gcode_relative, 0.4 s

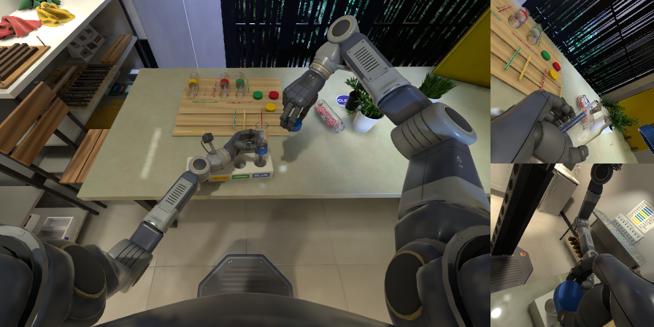R 513 -148 257, -12 12 -99, -65 74 17, 43, tips 15 18 124, 24 75 125, 6 77 125, -10 43 56, -22 42 51. L 535 -56 149, 7 -100 0, -97 -7 21, 40, tips 17 -18 124, 21 -74 125, 4 -73 125, -12 -73 121, -28 -88 110. Base. Head 0 57. Camera 104 0 669, 54 0 -84, 0 -100 0

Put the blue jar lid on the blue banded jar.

T1 G91 G1 X2.6 Y14.6 Z-1.5 A1.8 B0.8 C3.2 S28.7
T2 G91 G1 X-23.7 Y-2.1 Z-8.7 A1.0 B-12.3 C-0.2 S25.1
